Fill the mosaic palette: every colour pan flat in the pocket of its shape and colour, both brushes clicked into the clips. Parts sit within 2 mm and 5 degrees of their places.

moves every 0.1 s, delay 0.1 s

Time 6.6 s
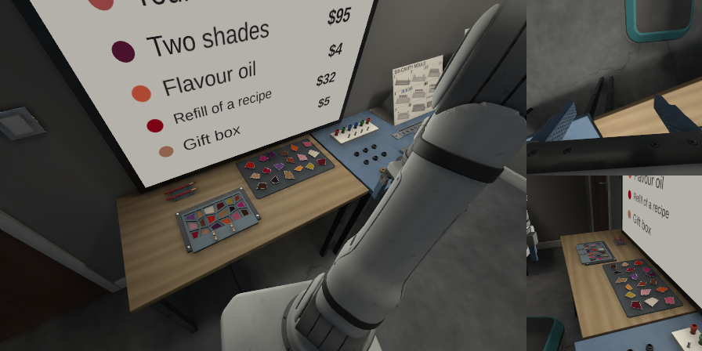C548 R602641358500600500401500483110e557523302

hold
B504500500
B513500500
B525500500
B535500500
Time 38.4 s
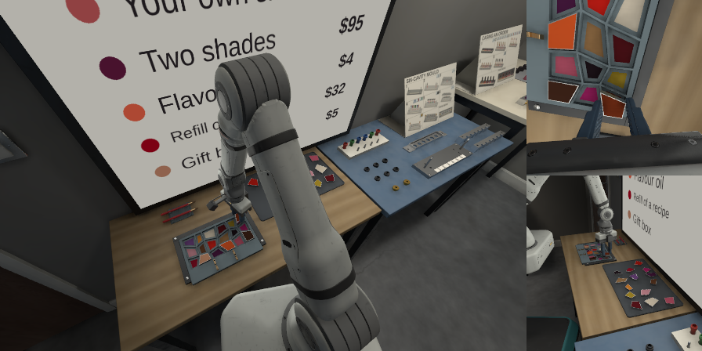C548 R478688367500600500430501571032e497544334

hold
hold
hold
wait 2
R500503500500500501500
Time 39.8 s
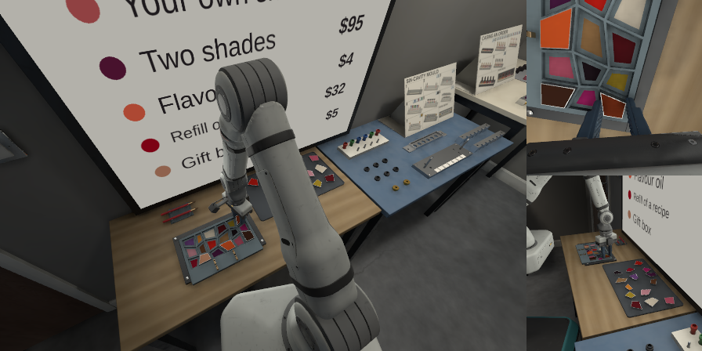C548 R478692367499600500430500572032e497547336

hold
R500499500500500500517
hold
hold
hold
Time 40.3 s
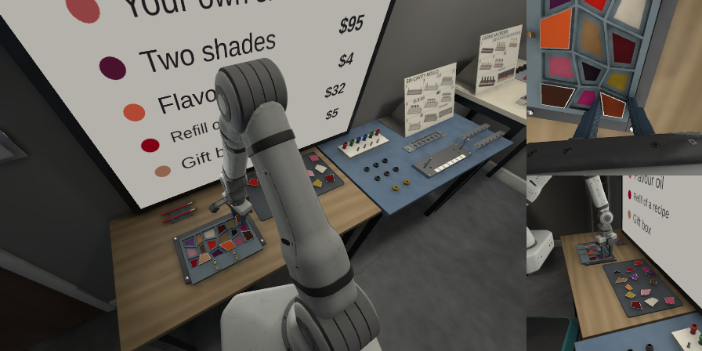C548 R478692367499600500430500572047e497547336

R500500500
hold
R500496500
R500488500
R503481503500498500500
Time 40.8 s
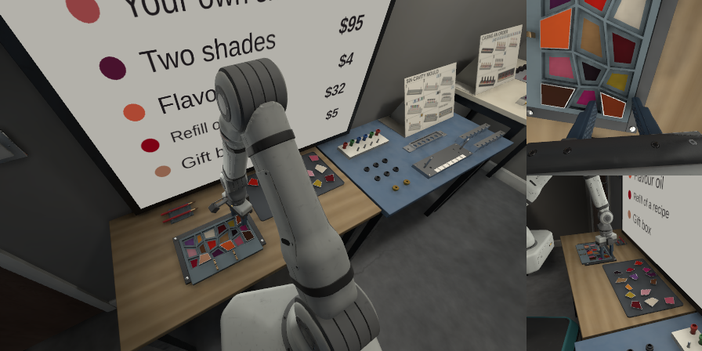C548 R478691367499600500430500572049e497545335

R509478508500496500500
R518480519500493500500
R528485531500490499500
R535492540500488499500
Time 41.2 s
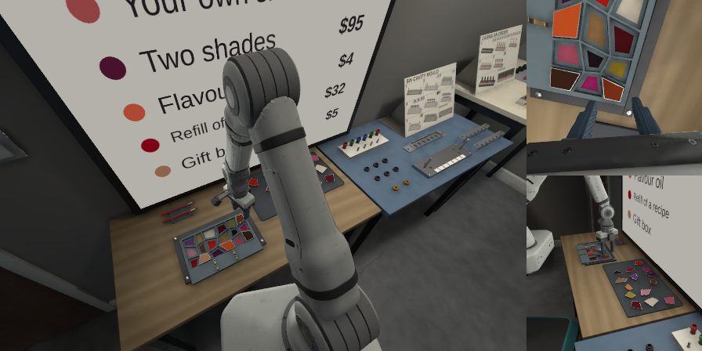C548 R481683371499600500427499568049e502542333

R538497542500488499500
R538500542500488500500
R538500542500487500500
R536503540500487500500
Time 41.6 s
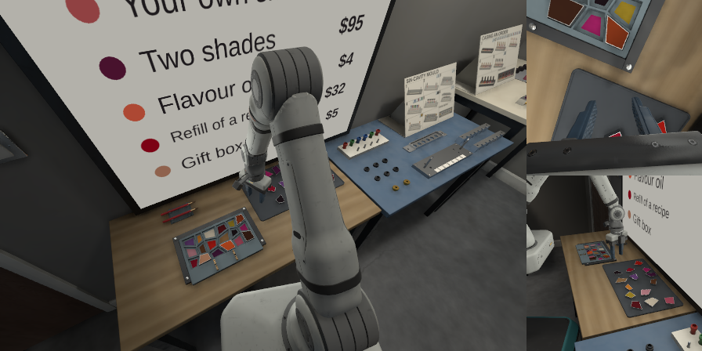C548 R498681389499600499415500553049e514545342

R532505537501488499500
R523510527501489499500
R513515515501491499500
R505515505500494500500
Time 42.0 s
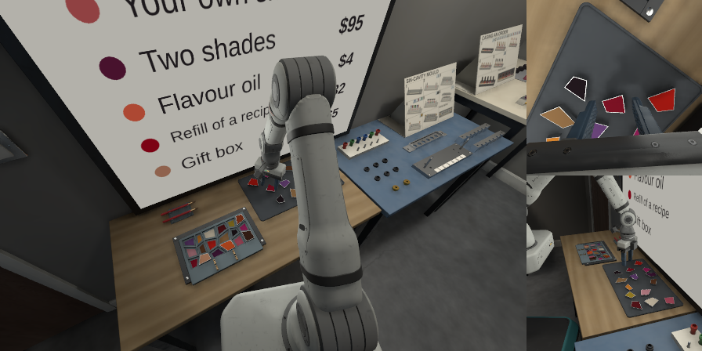C548 R509684402500600499408500538049e519551348

hold
R500501500
hold
R500500500
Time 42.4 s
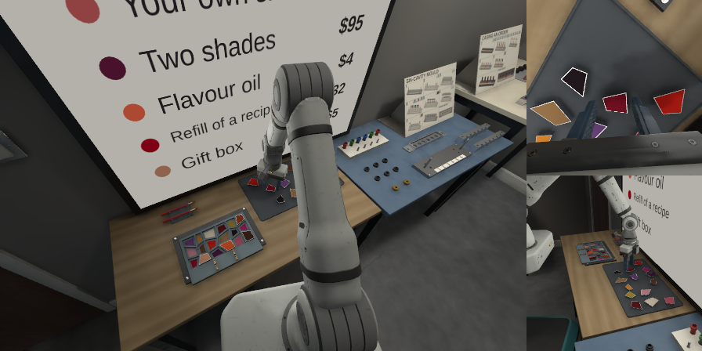C548 R510687403500600499406500535049e520553350

hold
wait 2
R499500499
hold
hold
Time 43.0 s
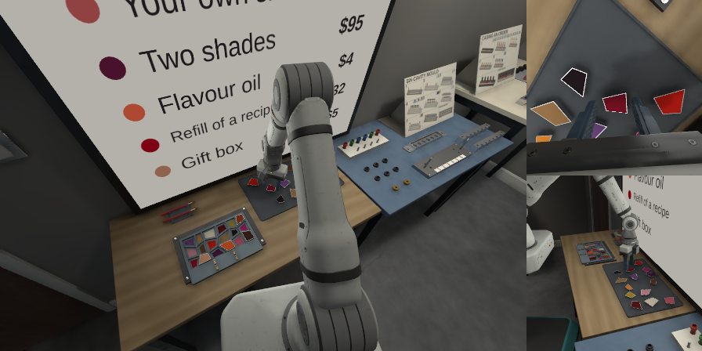C548 R510687403500600499406500535049e520553350

hold
R501505500
R500510500
R500512500
R500510500
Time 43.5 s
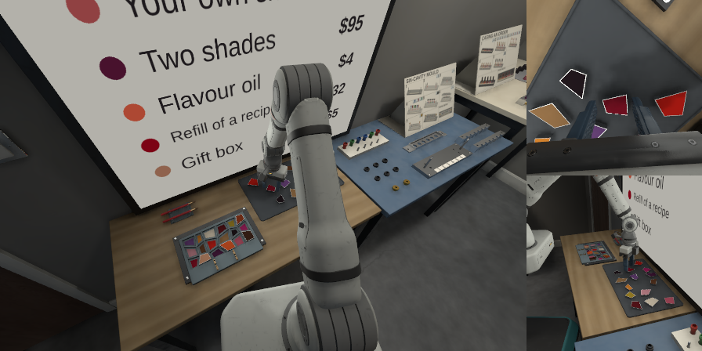C548 R510690403500600499406500535049e519555351

hold
hold
hold
R500500500500500500460
R500500500500500500460
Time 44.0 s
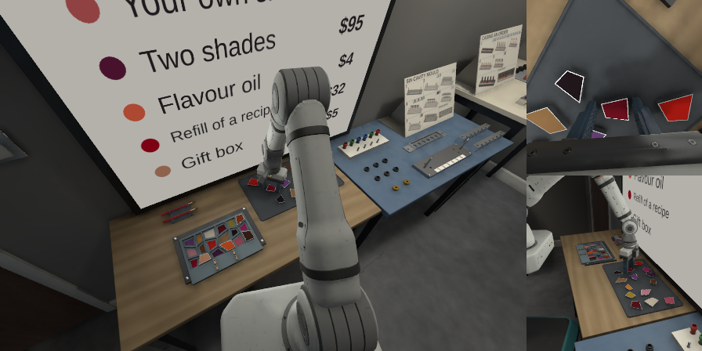C548 R510692403500600499406500535049e519555352

R500500500500500500460
R500500499500500500461
hold
hold
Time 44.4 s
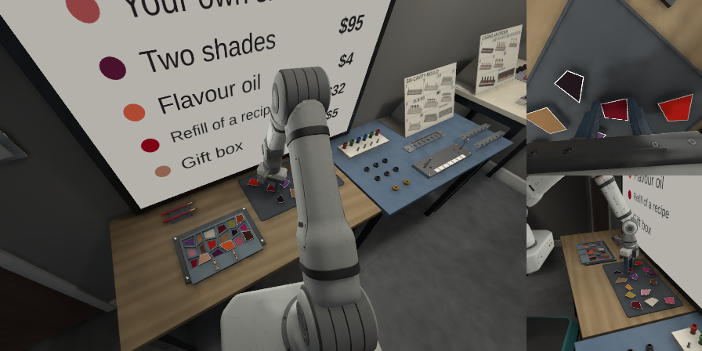C548 R510692403500600499406500535035e519556352

R500498500
R500491500
R498483499
R492478491500503500500
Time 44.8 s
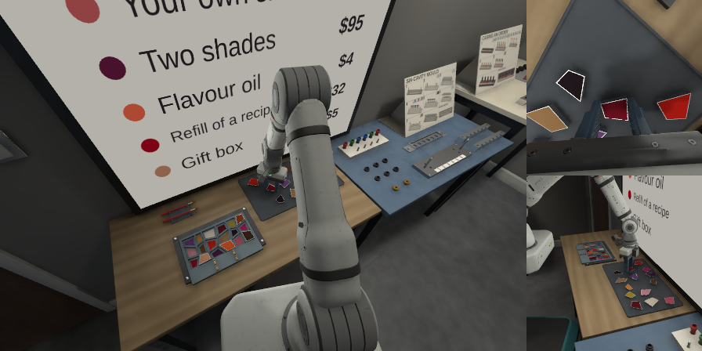C548 R510690402500600499406500535035e519555351

R483478480500507500500
R470484466500511499500
R460491454500514500500
R454496447500516500500
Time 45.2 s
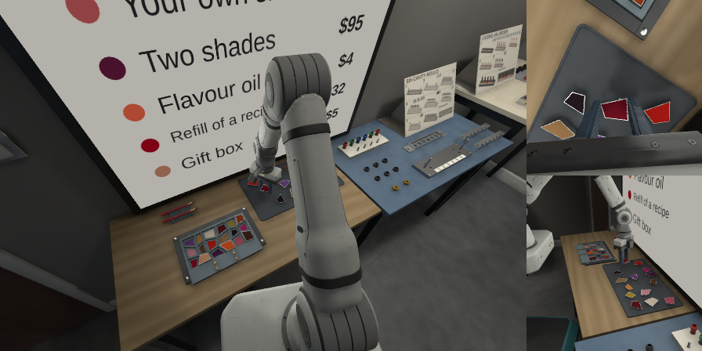C548 R501682393501600500411501545035e516547344

R454498446500516500500
R454500446500515500500
R454500447499515501500
R454500446499516501500
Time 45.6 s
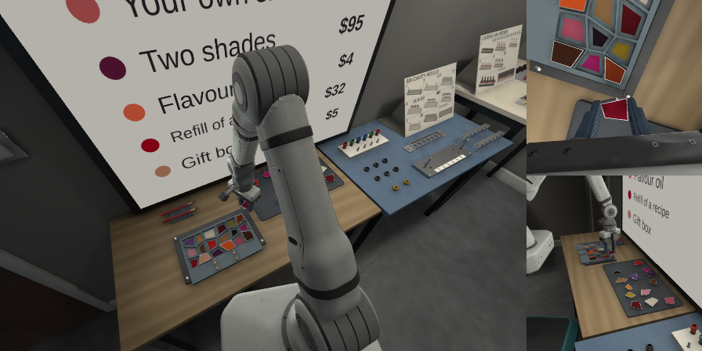C548 R481682369501600500424501565035e501540331

R453500447500516501500
R453500446500515501500
R453500447499515501500
R454500446499516500500
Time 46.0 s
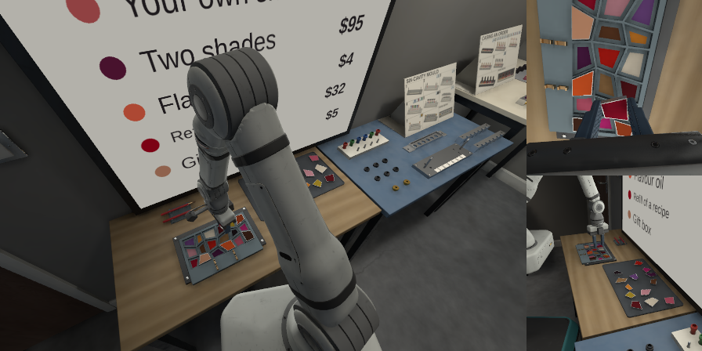C548 R464682350500600500438500579035e492539322

R454500448499516500500
R457502452500516501500
R463505459500515501500
R474512472499512501500
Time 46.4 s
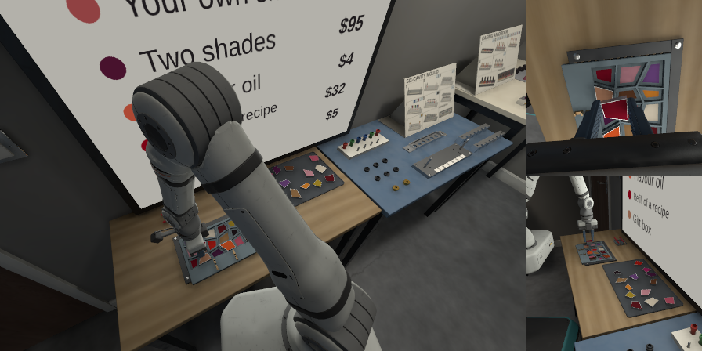C548 R447682330501600500457500590035e480539310

R485517485499509500500
R495513495
R499505498500502500500
hold
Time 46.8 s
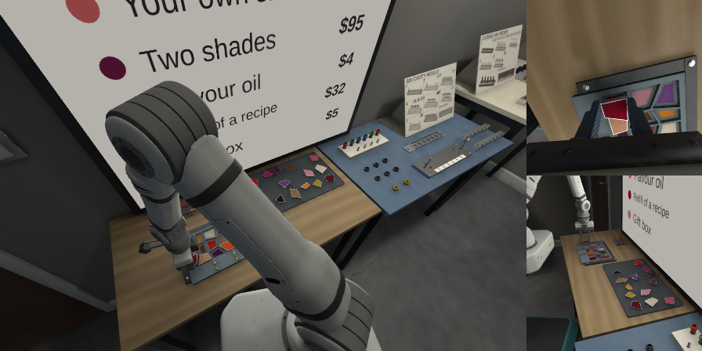C548 R442687324501600499467501594035e473543307

hold
hold
hold
R500503501500500501500
R500507501
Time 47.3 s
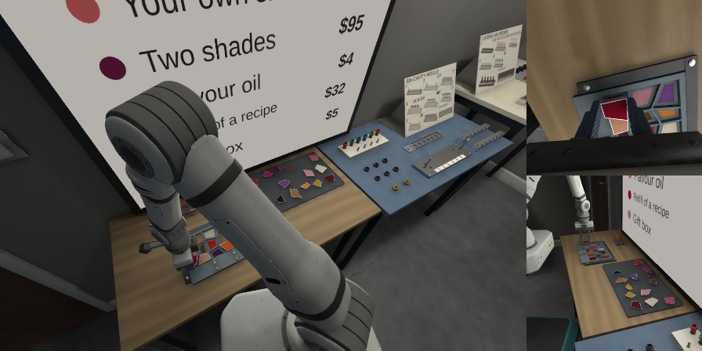C548 R442687324501600500467501594035e473543307

R500509500500500501500
R500508500
R500506500
R500504500
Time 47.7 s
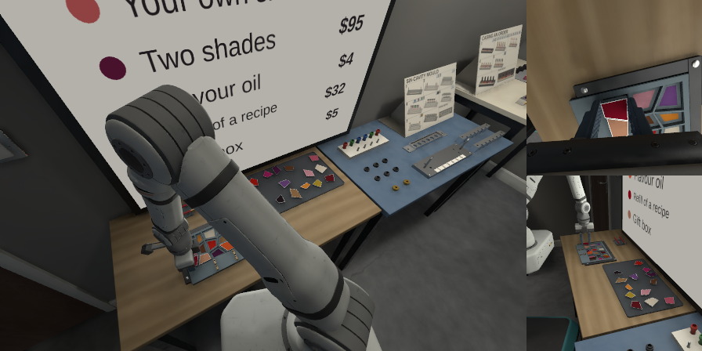C548 R442690324499600500467500594035e471545308

hold
R500501499
hold
hold
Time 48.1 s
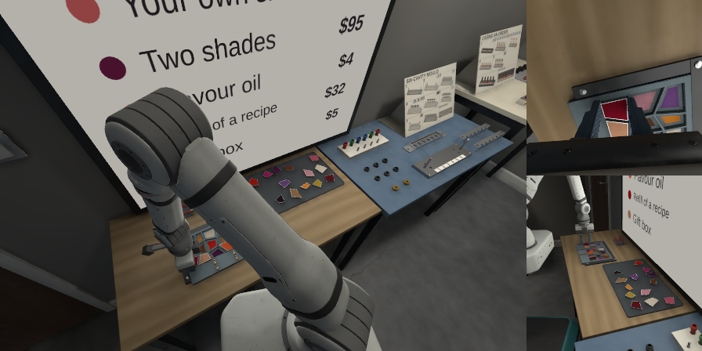C548 R442692324499600500467500594035e470545308

R500500500500500500520
hold
hold
hold
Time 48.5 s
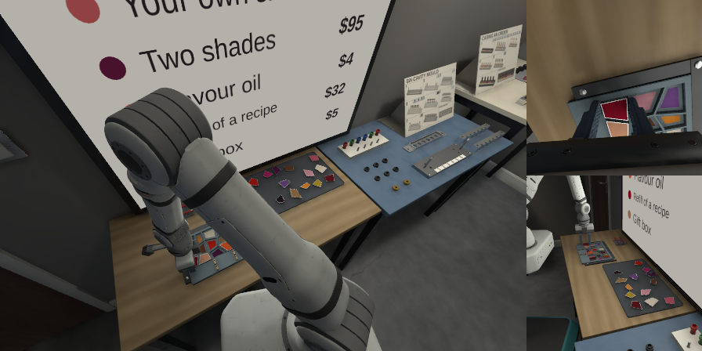C548 R442692324499600500467500594047e470545309

hold
hold
R500499500
R500492500
R502484501
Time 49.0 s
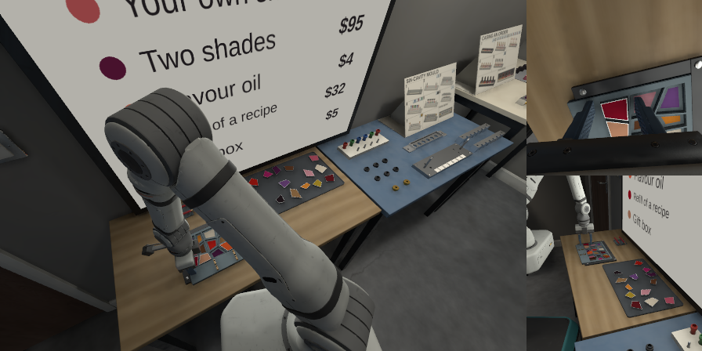C548 R442692324499600500467500594055e470545309

R508478506500501500500
R517478513500503500500
R531483524500505500500
R542489534500506500500
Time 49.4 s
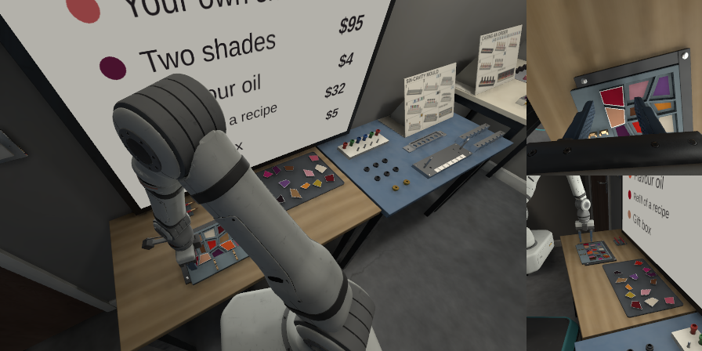C548 R446683328499600500469500595055e480538309

R549495539500506499500
R550498540500507499500
R551500539500507499500
R551500540500507500500
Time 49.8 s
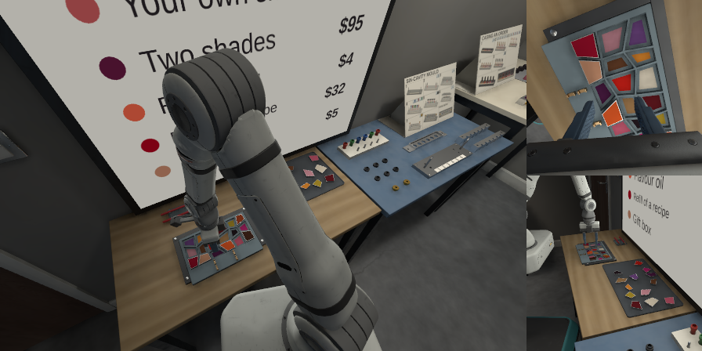C548 R463681341499600499477500597055e489536316

R551500540501506500500
R551500540501506499500
R551500540501506499500
R551500541500507499500
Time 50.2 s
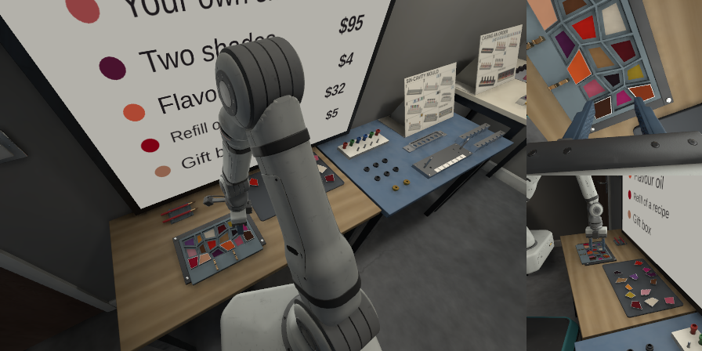C548 R483681357499600500486500599055e502536326

R550500541500507499500
R550500540500507499500
R551501540501506499500
R551501541501506499500
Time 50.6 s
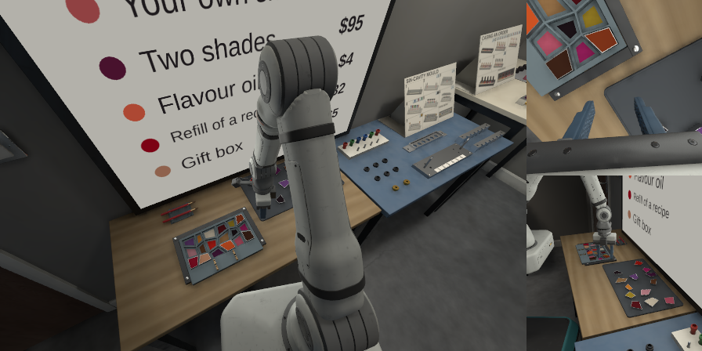C548 R506681374499600499496501600055e518539336

R551501541500506499500
R550501540500507500500
R546503536500507500500
R539507531500506499500
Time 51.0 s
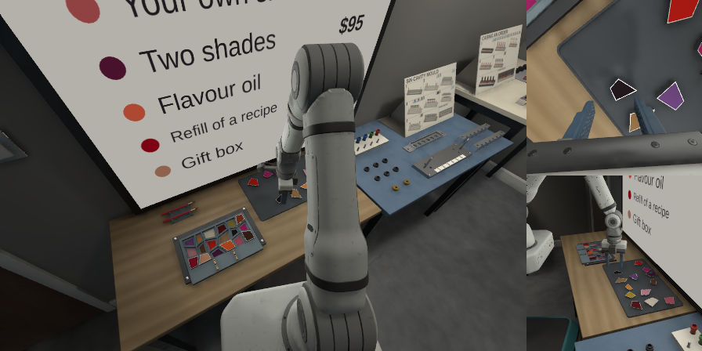C548 R526682390499600499505501600055e531544343

R525513520500505499500
R513517511501504499500
R504512503
R501505501
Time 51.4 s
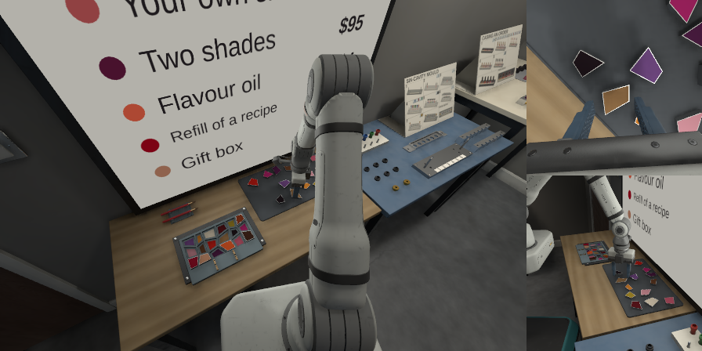C548 R535687398500600499512501599055e534550348

hold
hold
R499505500
R499510499
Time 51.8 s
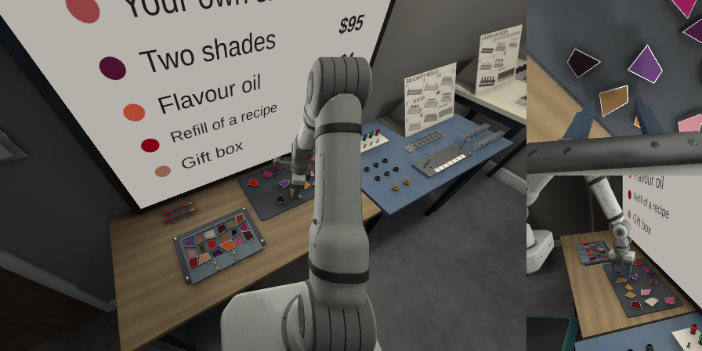C548 R535688398500600500512500599055e534550349

R499512500
R500509500
R500505500
hold
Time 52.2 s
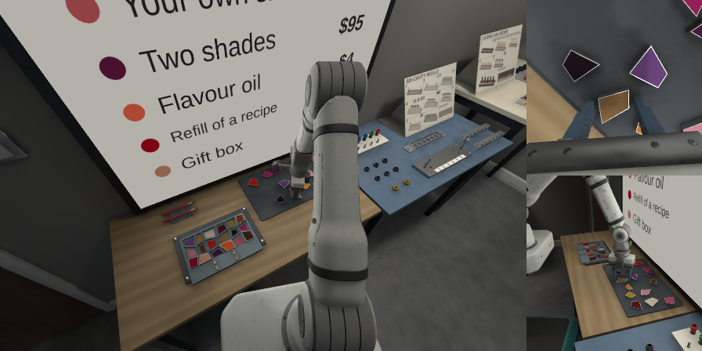C548 R535692398500600500512500599055e534552351

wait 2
R500500500500500500460
R500500500500500500460
R500500500500500500460
R500500499500500500460
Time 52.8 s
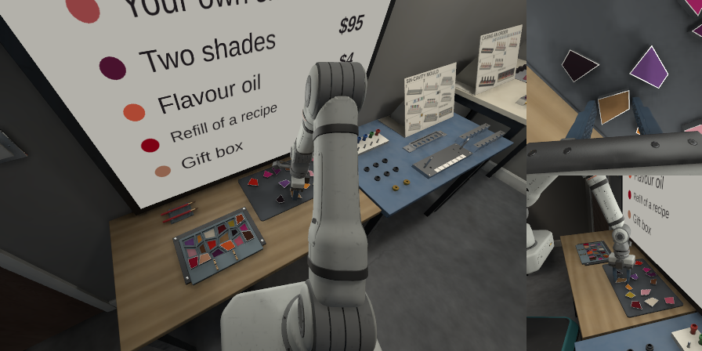C548 R535692398500600500512500599046e534553351

R500500499500500500460
R500499500500500500490
R500495500500500500490
R500487500500500500490
